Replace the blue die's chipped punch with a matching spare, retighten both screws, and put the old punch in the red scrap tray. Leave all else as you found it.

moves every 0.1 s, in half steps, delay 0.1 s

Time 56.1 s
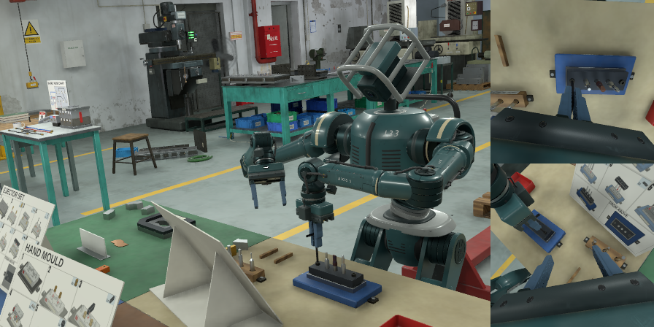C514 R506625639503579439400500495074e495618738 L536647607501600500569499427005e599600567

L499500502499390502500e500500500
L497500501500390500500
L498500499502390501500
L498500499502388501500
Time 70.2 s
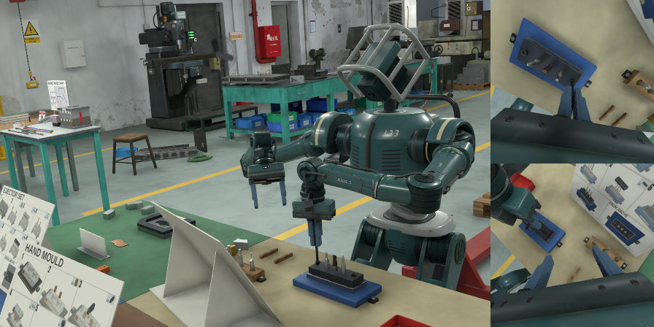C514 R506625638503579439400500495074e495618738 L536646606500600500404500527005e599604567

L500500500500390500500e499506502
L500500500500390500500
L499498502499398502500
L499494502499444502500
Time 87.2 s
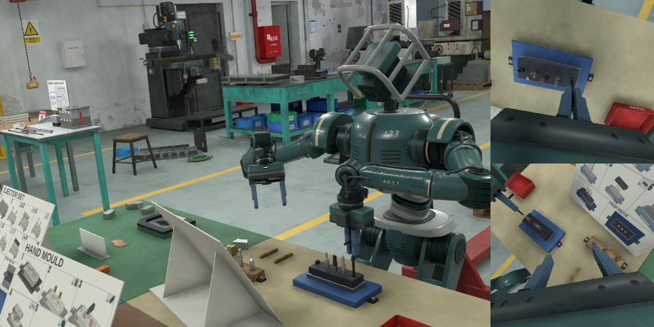C514 R506625639503579439400500495074e495619737 L558646584500600500568500426005e627599555

L500508500
L500508500
hold
hold
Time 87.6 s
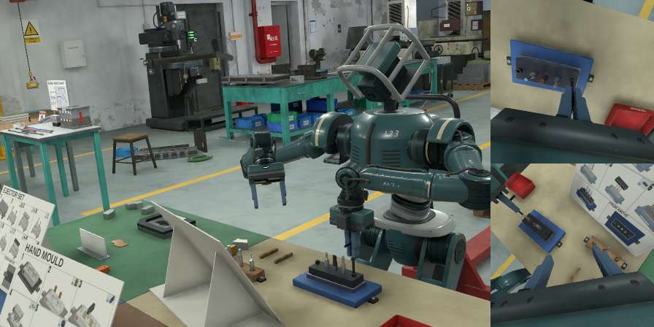C514 R506625639503579439400500495074e495619737 L558647584500600500568500427005e627599555

L500500500500456500500
L499500502500410500500
L497500501500392500500
L497500501500392500500e497500501
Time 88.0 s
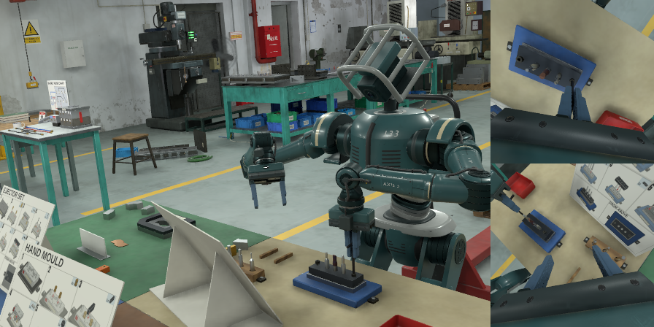C514 R506625639503579439400500495074e495619737 L558647584500600500588500452005e627600555

L497500501500392500500
L498500499500390500500
L498500499500390500500
L498500499500390500500
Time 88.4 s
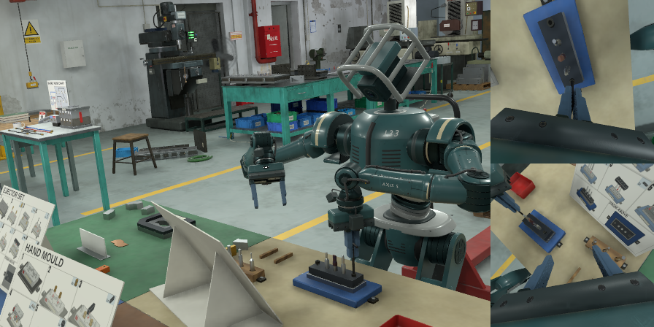C514 R506625638503579439400500495074e495618738 L557647584500600500592500540005e626601555

L498500499499392502500e500498500
L498500499499392502500
L498500499500392500500
L498500499500390500500
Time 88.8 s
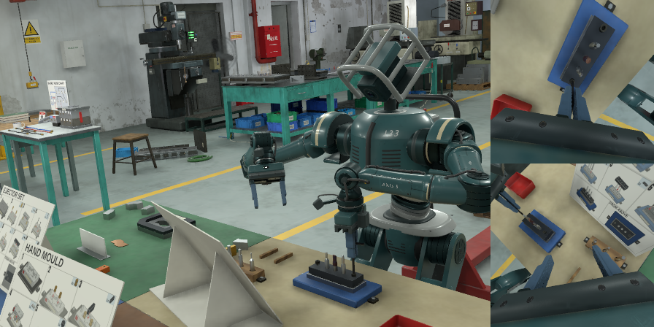C514 R506625639503579439400500495074e495618738 L557647584500600500535500594005e626602555

L500500500499390502500
L500500500499392502500e503500499
L500500500500392500500
L500500500500390500500
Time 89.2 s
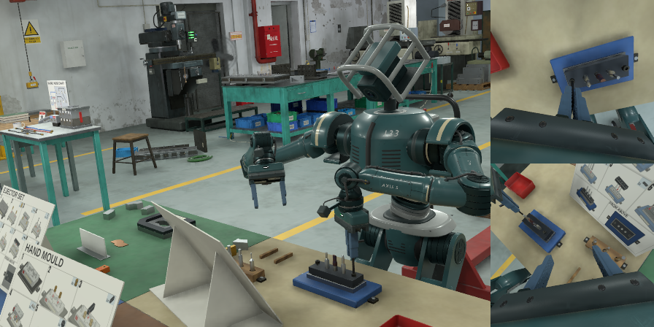C514 R506625639503579439400500495074e495618738 L557647584500600500456500590005e626602555

L500500500500390500500
L500500500501392503500
L500500500501392503500e502504501
L500500500500390500500
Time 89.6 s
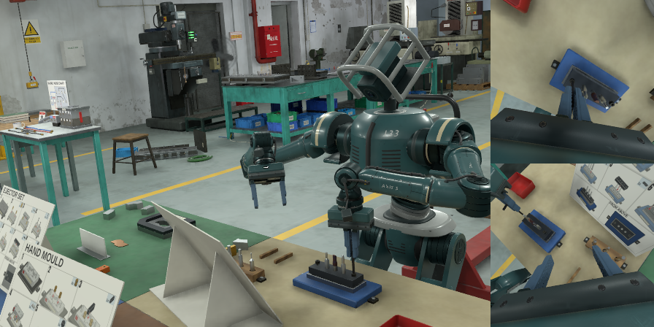C514 R506625639503579439400500495074e496618738 L557647583500600500405500530005e626604555

L500500500500390500500
L500500500500390500500e503504499
L502500501499392502500
L502498501499400502500
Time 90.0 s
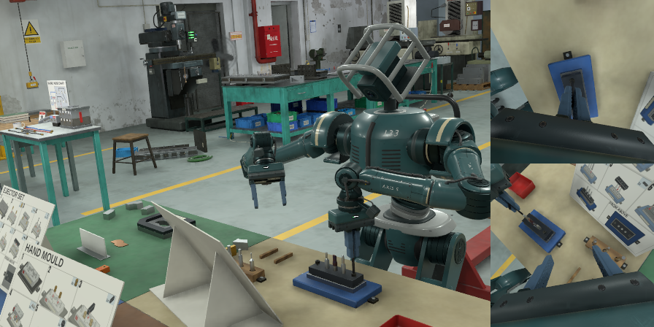C514 R506625639503579439400500495074e495618738 L557647583500600500413500451005e626605556

L500494500500444500500
L500488500500498500500
L500488500500552500500
L500496500500588500500
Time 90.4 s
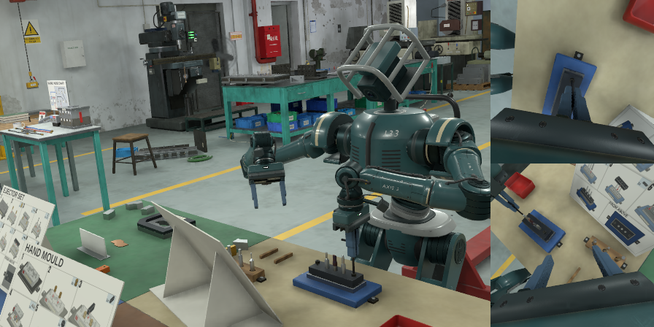C514 R506625639503579439400500495074e495618738 L558645583500600500428500430005e626605556

L500500500500604500500e501490498
L499500502500608500500
L499500502500608500500
L500500500501610498500
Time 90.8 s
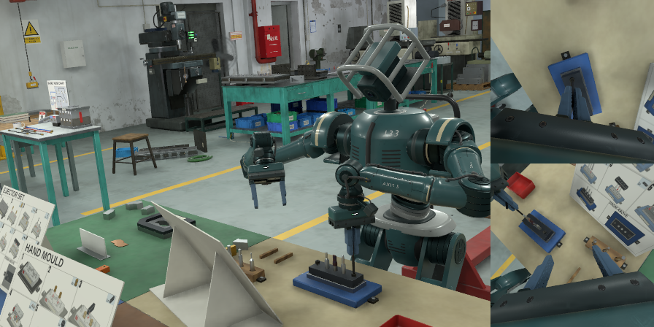C514 R506625639503579439400500495074e495618738 L557645584500600500400500500005e626603555

L500500500501610498500
L500500500500608500500e501490498
L500500500500608500500
L502498501500608500500
